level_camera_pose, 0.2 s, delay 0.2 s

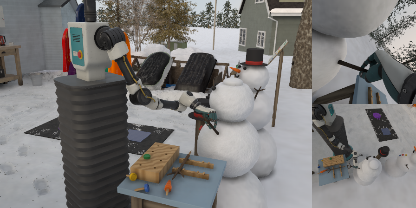R 325 596 1559, 22 90 -37, 88 -35 -33, 3, tips 14 34 124, 17 58 125, 7 45 63, -10 43 55, -22 42 51. Base. Camera 1451, 0 28 96, 100 0 0
R581649640522590463588465467003t500500500i500500500m500500500r500500500l500500500 B500500500

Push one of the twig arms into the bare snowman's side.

R581649639523590462588464468000t504517494i502484493
